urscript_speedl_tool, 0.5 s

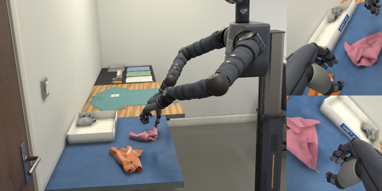R 35 657 1975, 0 100 -1, -99 0 -13, 28, tips 15 27 124, 21 69 125, 4 70 125, -13 69 122, -28 71 109. L 9 615 1718, -14 99 10, 77 17 -62, 40, tips 15 -19 124, 21 -74 126, 4 -74 126, -13 -75 121, -28 -77 109. Base. Camera 748, -1 26 97, 100 6 0

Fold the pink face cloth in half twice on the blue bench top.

speedl(in_tool([0.024, -0.004, 0.081, 0.00, -0.01, 0.28]), a=5) # right
rq_move(181) # right
set_thumb([0.000, -0.018, 0.006]) # right
set_index([0.000, 0.006, 0.003]) # right
set_middle([0.000, 0.000, 0.002]) # right
set_ring([0.000, 0.000, 0.000]) # right
set_little([0.000, 0.000, 0.000]) # right
speedl(in_tool([0.000, 0.000, 0.000, 0.00, 0.00, 0.00]), a=5) # left
rq_move(148) # left
set_thumb([0.000, 0.000, 0.000]) # left
set_index([0.000, 0.000, 0.000]) # left
set_middle([0.000, 0.000, 0.000]) # left
set_ring([0.000, 0.000, 0.000]) # left
set_little([0.000, 0.000, 0.000]) # left
set_base([0.000, 0.000, 0.000])
